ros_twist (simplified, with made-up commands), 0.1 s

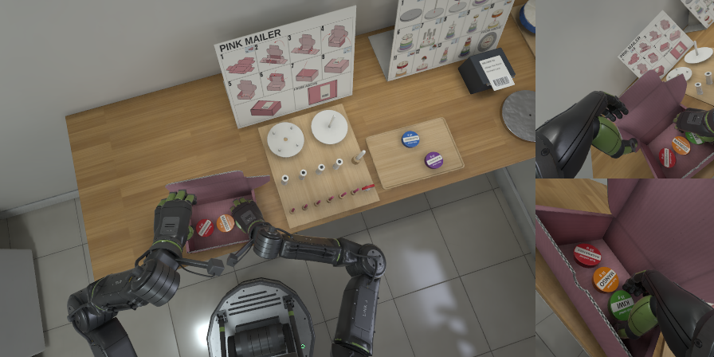R 491 -66 17, 0 1 -100, 92 40 1, 67, tips 13 6 124, 21 87 125, 4 87 125, -12 89 122, -27 90 109. L 500 42 283, 17 -3 -98, -97 19 -17, 48, tips 15 -15 124, 21 -78 125, 4 -78 126, -13 -79 122, -28 -81 109. Base. Camera 376 -121 1050, 22 -4 -97, -21 -98 0

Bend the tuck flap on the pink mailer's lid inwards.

right_twist: {linear: {x: 0.000, y: 0.000, z: 0.000}, angular: {x: 0.00, y: 0.00, z: 0.00}}
right_gripper: {position: 0.066}
right_thumb: {thumb_x: 0.000, thumb_y: 0.000, thumb_z: 0.000}
right_index: {index_x: 0.000, index_y: 0.000, index_z: 0.000}
right_middle: {middle_x: 0.000, middle_y: 0.000, middle_z: 0.000}
right_ring: {ring_x: 0.000, ring_y: 0.000, ring_z: 0.000}
right_little: {little_x: 0.000, little_y: 0.000, little_z: 0.000}
left_twist: {linear: {x: 0.159, y: -0.026, z: 0.093}, angular: {x: 0.08, y: 0.42, z: 0.21}}
left_gripper: {position: 0.054}
left_thumb: {thumb_x: -0.003, thumb_y: 0.013, thumb_z: 0.000}
left_index: {index_x: 0.000, index_y: -0.010, index_z: 0.000}
left_middle: {middle_x: 0.000, middle_y: -0.012, middle_z: 0.000}
left_ring: {ring_x: 0.000, ring_y: -0.012, ring_z: 0.000}
left_little: {little_x: -0.001, little_y: -0.014, little_z: 0.000}
cmd_vel: {linear: {x: 0.000, y: 0.000}, angular: {z: 0.00}}
